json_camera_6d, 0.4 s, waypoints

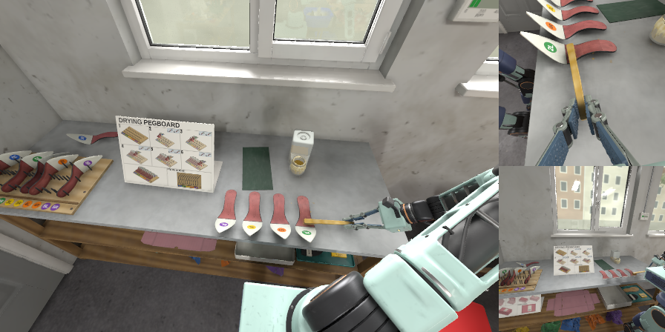R 383 219 780, -66 35 67, 6 -86 51, 13. Base. Head 6 49. Camera 763, 0 -66 -75
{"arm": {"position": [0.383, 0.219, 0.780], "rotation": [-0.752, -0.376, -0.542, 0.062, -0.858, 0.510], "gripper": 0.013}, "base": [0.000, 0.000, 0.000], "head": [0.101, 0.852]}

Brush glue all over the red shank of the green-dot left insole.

{"arm": {"position": [0.415, 0.220, 0.778], "rotation": [-0.753, -0.376, -0.540, 0.063, -0.858, 0.510], "gripper": 0.009}, "base": [0.000, 0.000, 0.000], "head": [0.098, 0.850]}
